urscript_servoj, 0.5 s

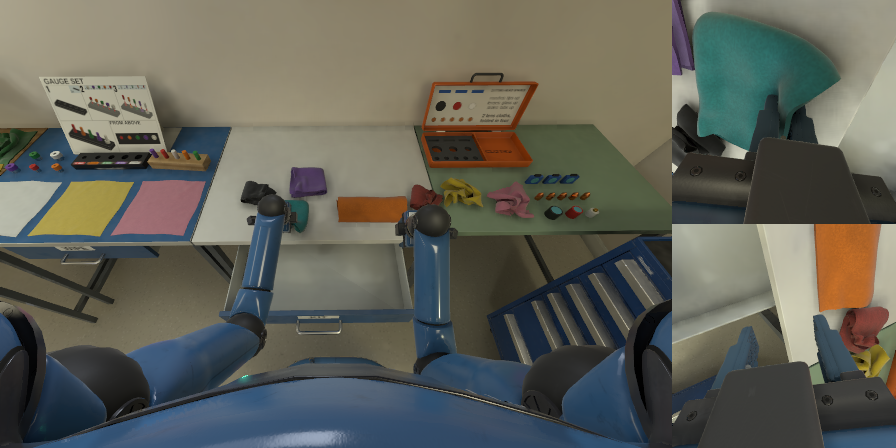R joints -1 3 123 0 -101 -89, 508 -209 911, 42 0 -91, 91 0 42, 59. L joints -6 14 91 -2 -82 -84, 608 171 822, 40 0 -92, -92 0 -40, 14. Torso joints 655. Base. Head 0 56. Camera 100 0 1569, 56 0 -83, 0 -100 0
servoj([-0.0185, 0.0488, 2.1443, -0.0073, -1.7581, -1.5595]) # right
rq_move(96) # right
servoj([-0.1020, 0.2478, 1.5955, -0.0416, -1.4308, -1.4683]) # left
rq_move(216) # left
set_torso([0.655])
set_base([0.000, 0.000, 0.0000])
set_head([-0.0014, 0.9784])

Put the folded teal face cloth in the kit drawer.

servoj([-0.0186, 0.0498, 2.1426, -0.0074, -1.7580, -1.5594]) # right
servoj([-0.1001, 0.2463, 1.5946, -0.0408, -1.4239, -1.4694]) # left
rq_move(240) # left
set_base([0.000, 0.000, -0.0001])
set_head([-0.0028, 0.9779])
